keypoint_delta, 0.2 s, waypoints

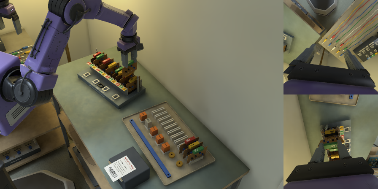R -54 825 1076, 0 100 0, -72 0 -70, 43. L -628 752 1237, 0 100 0, -92 0 40, 94. Base. Camera 1018, 0 69 72, 100 0 0

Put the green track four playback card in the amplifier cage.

R500520500491501489509500508 L500500500 B500500500
